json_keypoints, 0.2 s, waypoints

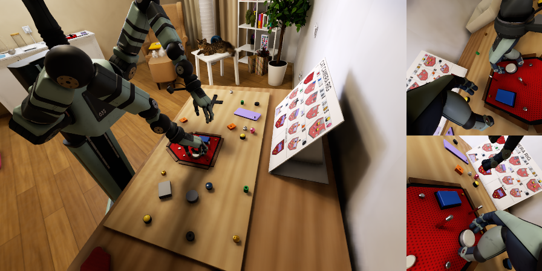R 484 -4 33, 1 0 -100, 93 36 0, 39, tips 12 13 105, 20 65 105, 5 65 105, -8 34 55. L 483 120 124, 0 0 -100, -87 50 0, 56, tips 13 -5 105, 20 -73 105, 5 -74 106, -8 -34 55. Base. Camera 743 -467 590, -32 68 -66, 94 32 -11
{"right": {"points": [483.1, -3.5, 153.0, 456.2, -14.6, 32.9, 511.5, 6.5, 33.1], "thumb": [12.1, 13.1, 104.9], "index": [20.0, 64.8, 104.9], "middle": [5.3, 65.0, 104.9], "ring": [-8.3, 33.8, 55.4]}, "left": {"points": [483.2, 119.9, 244.3, 450.0, 139.2, 124.4, 516.0, 101.1, 124.2], "thumb": [12.9, -4.7, 104.5], "index": [19.9, -73.4, 105.4], "middle": [5.2, -73.5, 105.6], "ring": [-8.4, -34.3, 55.0]}, "base": [0.0, 0.0, 0.000]}

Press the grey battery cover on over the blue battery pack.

{"right": {"points": [486.7, -18.5, 177.1, 460.0, -29.8, 57.0, 515.1, -8.3, 57.2], "thumb": [12.3, 12.5, 104.9], "index": [20.1, 64.9, 104.9], "middle": [5.4, 65.1, 104.9], "ring": [-8.2, 33.9, 54.9]}, "left": {"points": [481.6, 113.5, 243.0, 446.3, 134.2, 123.1, 516.3, 92.9, 122.9], "thumb": [13.0, -1.2, 104.5], "index": [19.9, -77.4, 105.4], "middle": [5.2, -77.0, 105.6], "ring": [-8.3, -34.2, 55.1]}}
